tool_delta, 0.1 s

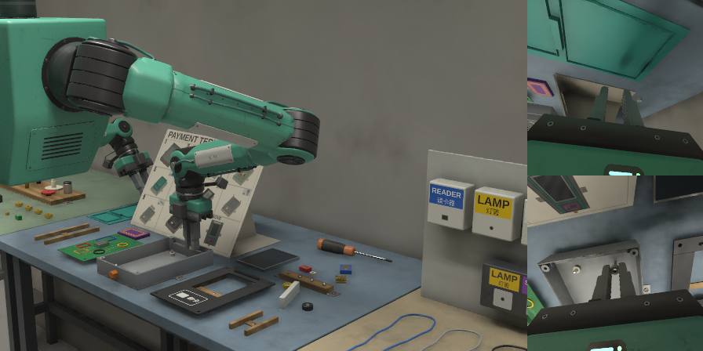R -178 586 1710, 1 100 0, 71 -1 -70, 13. L -358 574 2169, 45 84 -31, 58 -2 81, 23. Base. Camera 638, 0 23 97, 100 0 0

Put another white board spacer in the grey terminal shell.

R500501510500500500487 L483556522497497492500 B500500500
